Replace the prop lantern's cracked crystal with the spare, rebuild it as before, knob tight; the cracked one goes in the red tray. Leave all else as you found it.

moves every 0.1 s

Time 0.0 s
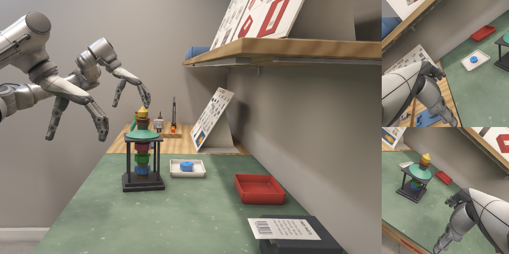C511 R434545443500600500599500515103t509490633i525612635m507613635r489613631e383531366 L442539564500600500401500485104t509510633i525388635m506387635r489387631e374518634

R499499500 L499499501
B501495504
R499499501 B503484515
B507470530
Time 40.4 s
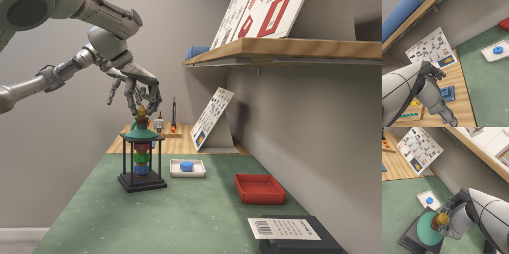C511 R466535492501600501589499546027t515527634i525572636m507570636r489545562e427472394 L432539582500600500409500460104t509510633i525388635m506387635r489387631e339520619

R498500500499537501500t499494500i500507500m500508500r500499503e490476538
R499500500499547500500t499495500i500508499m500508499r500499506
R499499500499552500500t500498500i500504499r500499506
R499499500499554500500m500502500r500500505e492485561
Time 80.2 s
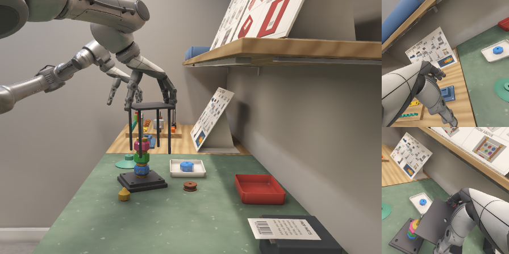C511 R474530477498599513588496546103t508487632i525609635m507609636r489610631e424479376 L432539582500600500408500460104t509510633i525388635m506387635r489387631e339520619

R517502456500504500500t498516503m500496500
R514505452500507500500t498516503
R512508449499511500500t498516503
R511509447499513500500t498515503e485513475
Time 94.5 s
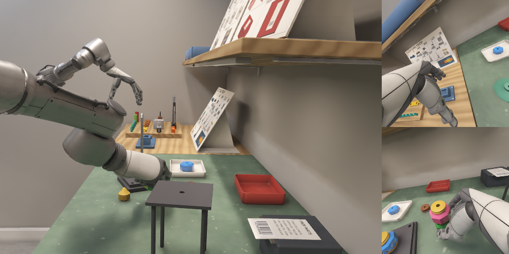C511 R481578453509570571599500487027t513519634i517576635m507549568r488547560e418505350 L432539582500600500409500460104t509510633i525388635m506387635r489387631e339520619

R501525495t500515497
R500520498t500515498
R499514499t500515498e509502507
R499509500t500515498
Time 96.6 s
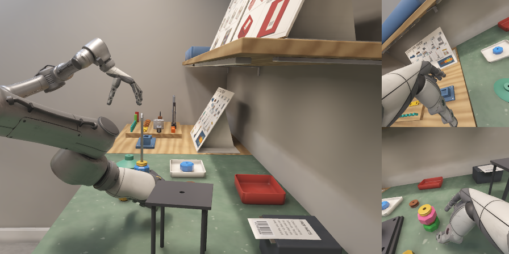C511 R479582440510571570599500486038t512513634i517588636m507547580r489544571e408510342 L432539582500600500408500460104t509510633i525388635m506387635r489387631e339520619

R493467495496495500500i500502500
R491459509493491500500
R489459523491489501500
R487467534491489501500
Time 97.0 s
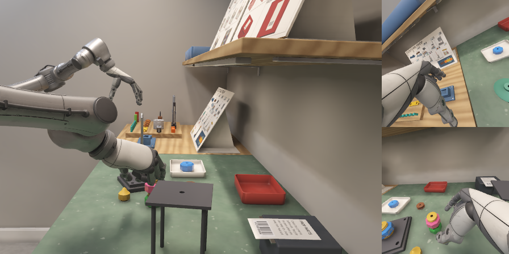C511 R476567442503578563600499497039t512512634i517589636m507547580r489544572e403511339 L432539582500600500409500460104t509510633i525388635m506387635r489387631e339520619

R488480543492491501500
R490494551494493500500
R491505554496495500500
R492512552498497500500
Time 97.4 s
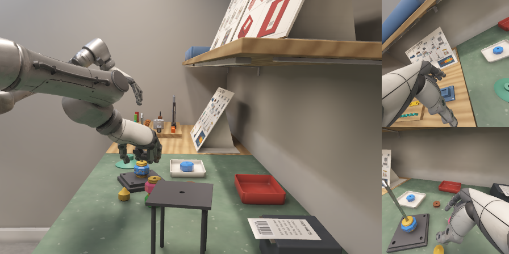C511 R471564462496583555600500507039t512512634i517589636m507547580r489544572e418500353 L432539582500600500409500460104t509510633i525388635m506387635r489387631e339520619

R493514546498498500500
R494512538
R495508528
R497504517500499499500
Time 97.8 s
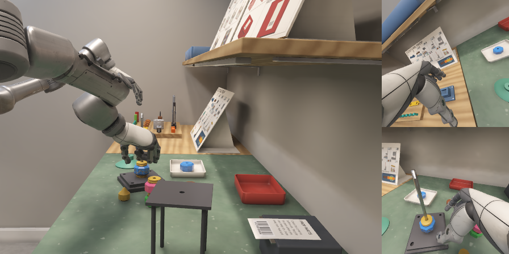C511 R468569479494584553600501509039t512512634i517589636m507547580r489544572e431495370 L432539582500600500409500460104t509510633i525388635m506387635r489387631e339520619

R498503508e508496513
R499501503
hold
hold
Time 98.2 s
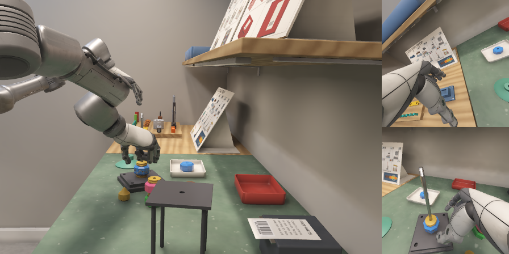C511 R467570482494585553599500510039t512512634i517589636m507547580r489544572e433494373 L432539582500600500409500460104t509510633i525388635m506387635r489387631e339520619

hold
R499504505
R498509511499500500500
R498513516
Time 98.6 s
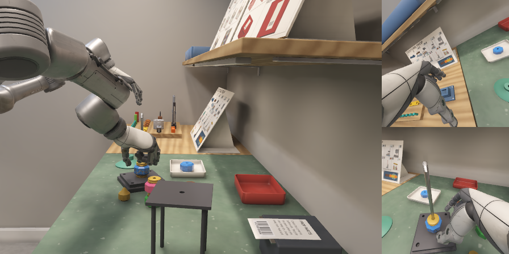C511 R467573485494585552599500510039t512512634i517589636m507547580r489544572e435494376 L432539582500600500409500460104t509510633i525388635m506387635r489387631e339520619

R498514518i500499500
R498513515t501503500i500496500
R497510511
R497506507i500496500
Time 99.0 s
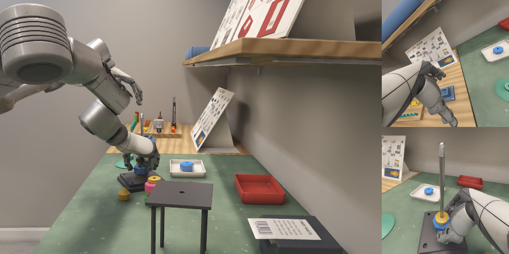C511 R466578491494585552599500510035t513515634i517586636m507547580r489544572e440496384 L432539582500600500409500460104t509510633i525388635m506387635r489387631e339520619

R499504504t500502500i499495500
R499502502t500502500i499495500
Rt500502500i500494500
Rt500503500i500494500
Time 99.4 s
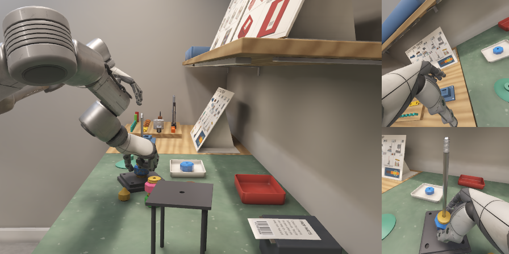C511 R466579492494585552599500510030t513517634i516580636m507547580r489544572e441496386 L432539582500600500409500460104t509510633i525388635m506387635r489387631e339520619

Rt500503500i500493499
Rt501504500i500493499
Rt500502500i500496499
Rt500507499i501492498m500500498r500500498
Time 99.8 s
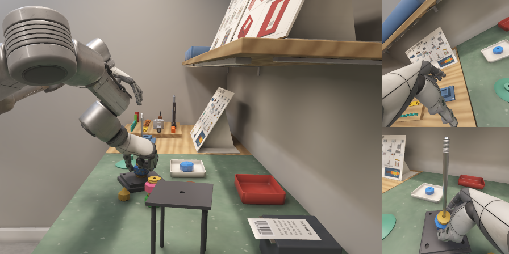C511 R466579492494585552599500510028t513518634i516577635m507547580r489544572e441496386 L432539582500600500409500460104t509510633i525388635m506387635r489387631e339520619

Rt501513498i502486497m500500496r500500497
R499498500t501515498i502485497r500500497
R499491500t501515498i502485497m500500497r500500497
R499481499t501514498m500500497r500500497
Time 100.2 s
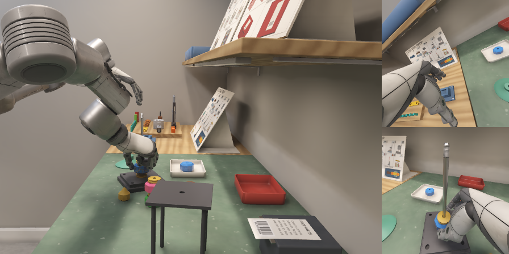C511 R467578492494585552599500510026t513519634i517576635m507547576r489544568e441496386 L432539582500600500409500460104t509510633i525388635m506387635r489387631e339520619

R499468499t501515498m500500497r500500497e488484495
R499458500t501515498m500500497r500500497e484481493
R499453500t501515498m500500497r500501497e484483491
R499451500t501515498m500500497r500501497e485486491
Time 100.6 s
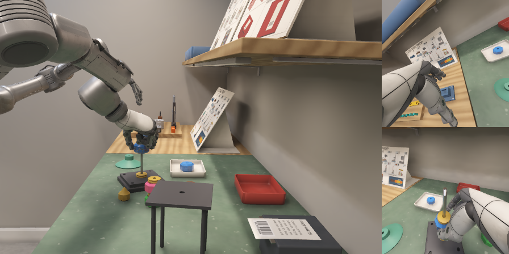C511 R466559492495585552599500510026t513519634i517576635m507547572r489544564e434489382 L432539582500600500409500460104t509510633i525388635m506387635r489387631e339520619

R500450499t501514498m500500497r500501497e486488491
R499452500t501514498m500500497e488490493
R499457500t501514498m500501498r500501498e491492495
R499463500t501514498m500501498e493494497
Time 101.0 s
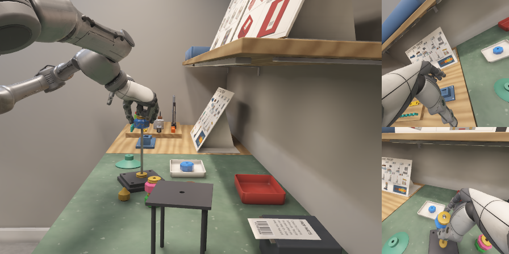C511 R466540492495585552599500510026t513519634i517576635m507548569r489545561e429484378 L432539582500600500409500460104t509510633i525388635m506387635r489387631e339520619

R499472499t501514498m500502499r500502499e496496499
R499479499t501514498m500501499e498497500
R499483500t501514498e498497500
R500483500t501514498
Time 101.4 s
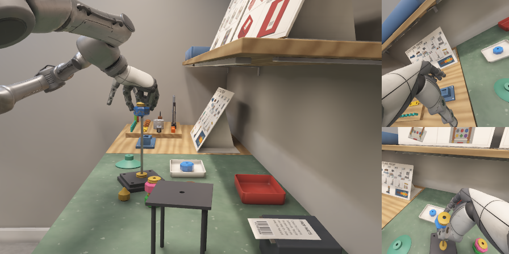C511 R466531492494585552599500510027t513519634i517576635m507549568r489547560e427482377 L432539582500600500409500460104t509510633i525388635m506387635r489387631e339520619

R502480499t501514498
R505478498500502500500t501514498
R513479497501505500500t501514498
R522484496500508500500t501514498
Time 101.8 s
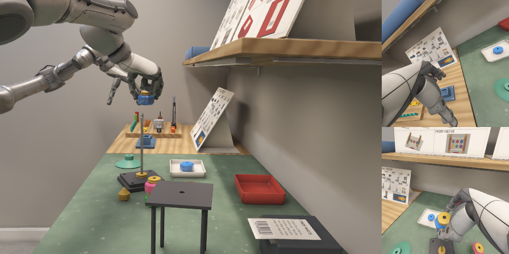C511 R471522491497585553600500505027t513519634i517576635m507549568r489547560e426481377 L432539582500600500409500460104t509510633i525388635m506387635r489387631e339520619

R529495495500510500500t501514498
R534506494500512499500t501514498e506497513
R539515492500514499500t501514498e509498516
R543521491500516499500t501514498e512501519
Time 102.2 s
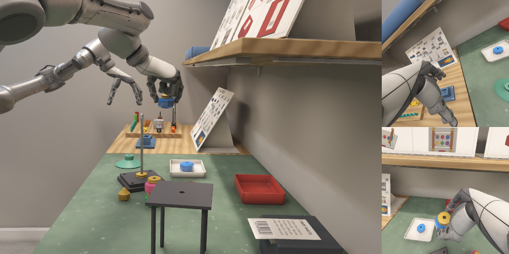C511 R487526489506585552599501487027t513519634i517576635m507549568r489547560e428480383 L432539582500600500409500460104t509510633i525388635m506387635r489387631e339520619

R544525490500516499500t501514498e515504521
R544527491500516499500t501514498e516505523
R544528491500516499500t501514498e517506525
R543528491500516499500t501515498
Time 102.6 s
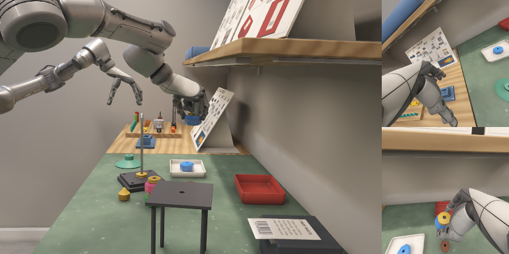C511 R507538486518585549593501465027t513519634i517576635m507549568r489547560e434482391 L432539582500600500409500460104t509510633i525388635m506387635r489387631e339520619

R543529491500516499500t501515497
R543529491500516499500t501515497
R542530491500515499500t501515497
R542530492500515499500t501514498
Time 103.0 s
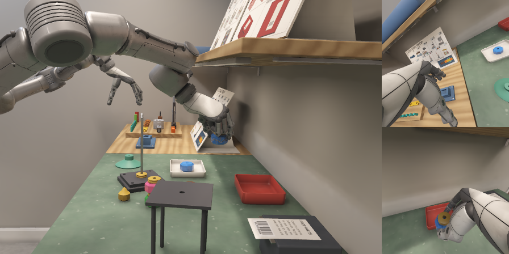C511 R527551482528585544583501445027t513519634i517576635m507549568r489547560e442488403 L432539582500600500409500460104t509510633i525388635m506387635r489387631e339520619

R543529492500516499500t501514498
R543529491500516499500t501514498
R502501501500500500500t501514498
R501501501t501514498
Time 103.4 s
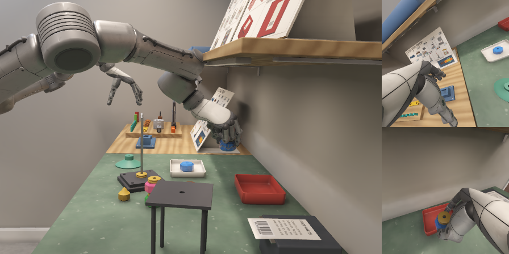C511 R531554482530585543581501441027t513519634i517576635m507549568r489547560e445491407 L432539582500600500408500460104t509510633i525388635m506387635r489387631e339520619

Rt501514498
Rt501514498
Rt501514498 L500500500
R500501499t501514498
R497509499t501514498
R495518499t501514498
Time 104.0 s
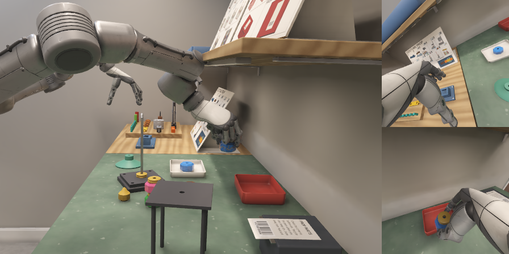C511 R531555482531585543580501441027t513519634i517576635m507549568r489547560e445491407 L432539582500600500409500460104t509510633i525388635m506387635r489387631e339520619

R494522499500501500500t501514498
R497525499500502500500t501514498
R504528500500504500500t501514498
R514528500500506500500t501514498
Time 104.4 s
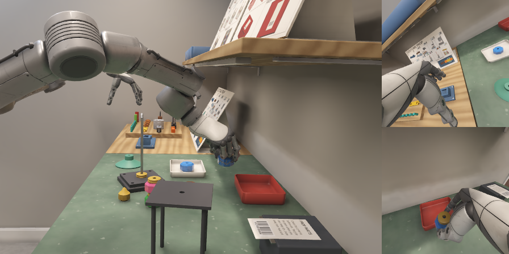C511 R531567482532585541579501438027t513519634i517576635m507549568r489547560e447495410 L432539582500600500409500460104t509510633i525388635m506387635r489387631e339520619

R523523498500508500500t501514498
R530514496500508500500t501514498
R535505493500508499500t501514498
R536500492500509499500t501514498
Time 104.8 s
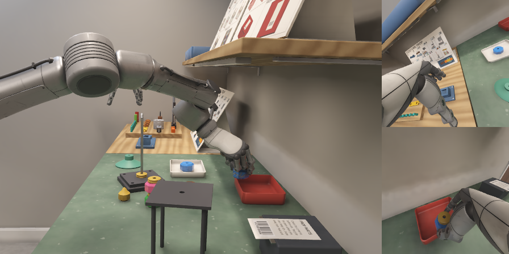C511 R541574481535586538572501431027t513519634i517576635m507549568r489547560e452504418 L432539582500600500409500460104t509510633i525388635m506387635r489387631e339520619

R534498492500508499500t501514498
R530498493500507499500t501514498
R521498494500505499500t501514498
R512498496500503499500t501514498
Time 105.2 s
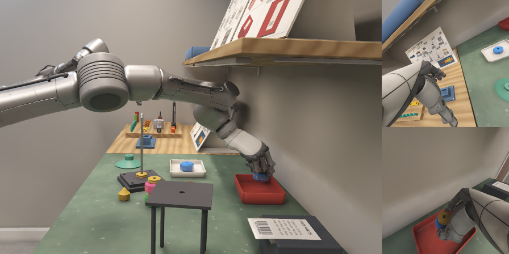C511 R557574479539586533563501423027t513519634i517576635m507549568r489547560e455512427 L432539582500600500409500460104t509510633i525388635m506387635r489387631e339520619

Rt501514498
R500498499t501514498
Rt501514498
Rt501514498
Rt501514498
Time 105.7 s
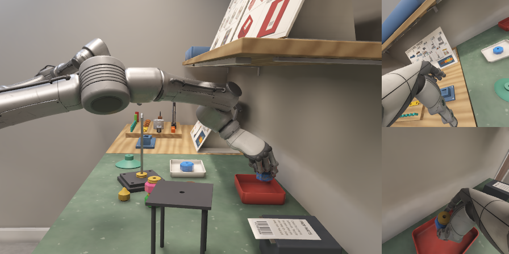C511 R558574478540585533563501422027t513519634i517576635m507549568r489547560e455513428 L432539582500600500409500460104t509510633i525388635m506387635r489387631e339520619

Rt501514498
R499498499t501514498
Rt501514498
R499498499t501514498
Rt501514498
Rt501514498
Rt501514498
R498503499t501514498
R497511499500500499500t501514498
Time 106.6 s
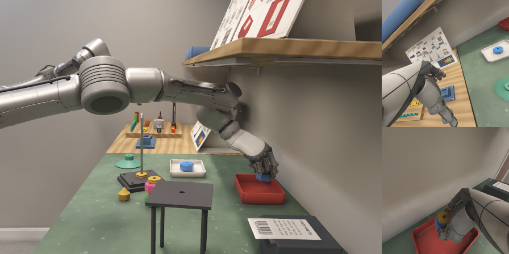C511 R558575478540585533563500422027t513519634i517576635m507549568r489547560e455513428 L432539582500600500409500460104t509510633i525388635m506387635r489387631e339520619

R498517500t501514498
R498520500t501514498
R498519499t501514498
R498515499t501514498
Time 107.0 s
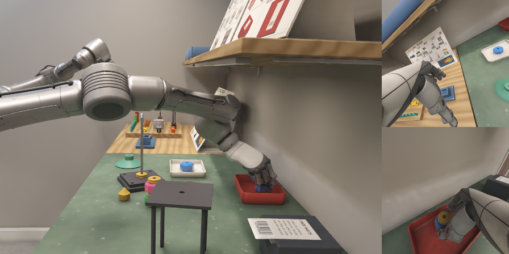C511 R558584478541585533562500422027t513519634i517576635m507549568r489547560e456517428 L432539582500600500409500460104t509510633i525388635m506387635r489387631e339520619

R499509500t501514498
R499506500t501514498
R498504499t500506499i500493499
R498504499t500499500i499500500
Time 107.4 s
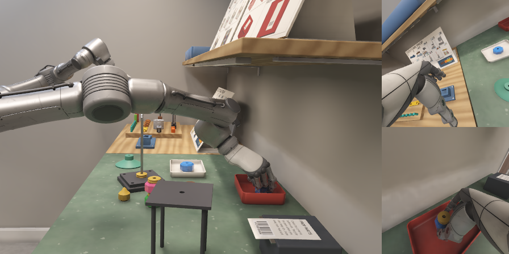C511 R558585478541585533563500422028t513519634i516576635m507549568r489547560e456518428 L432539582500600500409500460104t509510633i525388635m506387635r489387631e339520619

Ri500501500
Rt500499500
Ri501501500
Rt500499500i500501500
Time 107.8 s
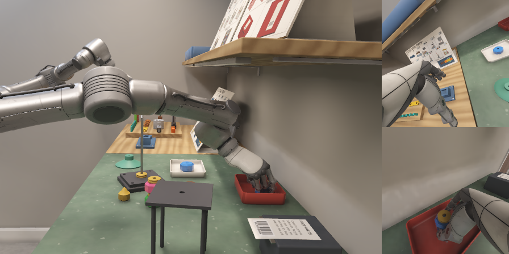C511 R558587478541585533563500422030t513517634i517578636m507549568r489547560e456519429 L432539582500600500409500460104t509510633i525388635m506387635r489387631e339520619

Rt499495500i500506500m500500501r500499501
Rt499494500i500509500m500499506r500498505
Rt500496500i500508500m500498508r500497507
Rt500499500m500498508r500497507
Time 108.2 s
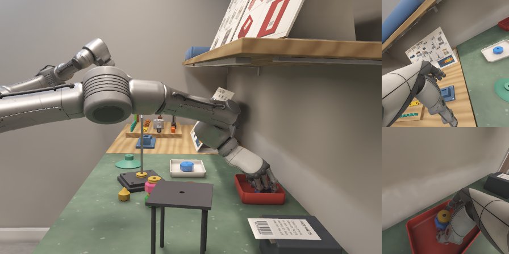C511 R558587478541585533563500422039t512512634i517587636m507547574r489544566e456519429 L432539582500600500409500460104t509510633i525388635m506387635r489387631e339520619

Rt500502500m500500506r500499506
R496496497m500500504
R490490493t500501500m500500503r500500503
R485483489t501503500i500496500m500500502
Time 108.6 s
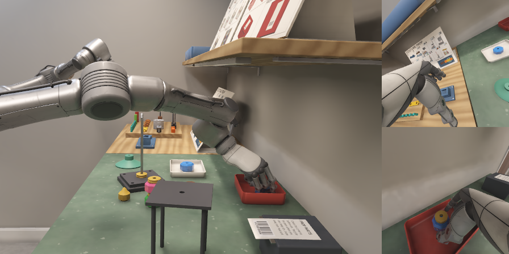C511 R555584476541585533563500422037t513513634i517587636m507547579r489543571e456516426 L432539582500600500409500460104t509510633i525388635m506387635r489387631e339520619

R483478487500498500500e493477482
R483477487500494500500
R485478490500489500500t501502500
R491484491500486501500t499500500i500497500
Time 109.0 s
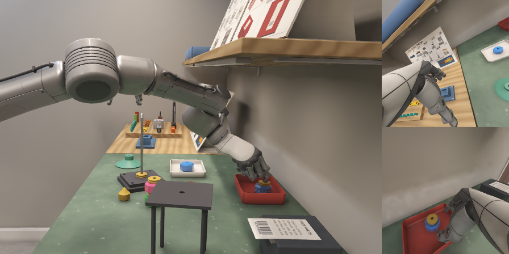C511 R549575472538585537571499430032t513516634i517584636m507547580r489543572e452506415 L432539582500600500409500460104t509510633i525388635m506387635r489387631e339520619

R499492493501484501500t500505500i500492499m500500498r500500498
R505498494501483500500t500501500i500501500m500501500r500501500
R508498494501484500500t500501500m500500501r500501500
R507496495501487500500i500505500m500500501r500500501
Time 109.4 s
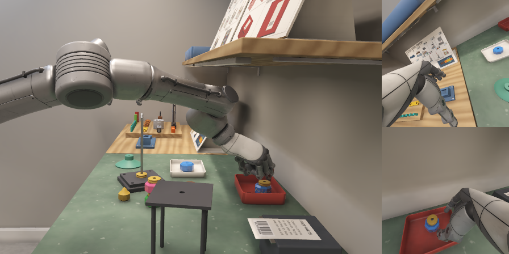C511 R551574470527585545585500448031t513518634i517583635m507547580r489544571e452508405 L432539582500600500409500460104t509510633i525388635m506387635r489387631e339520619

R505495497501491499500
R503497499500495499500
R501498500
R499499500501499500500
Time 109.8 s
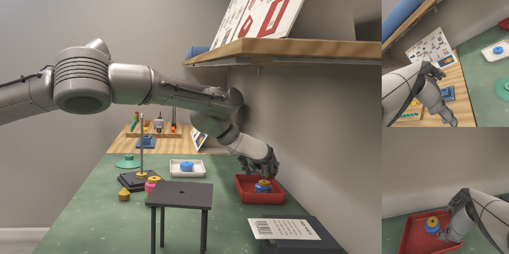C511 R552573470525585547589500454031t513518634i517584635m507547580r489543572e452510403 L432539582500600500409500460104t509510633i525388635m506387635r489387631e339520619

hold
R499499500500500500500
R499499500
hold
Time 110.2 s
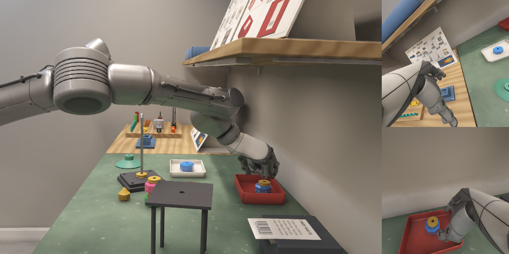C511 R552573470524585547589500454031t513518634i517584635m507547580r489543572e452510402 L432539582500600500409500460104t509510633i525388635m506387635r489387631e339520619

hold
hold
R498499500
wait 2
R499500500
R504506506
R509512512t500502500i499499500
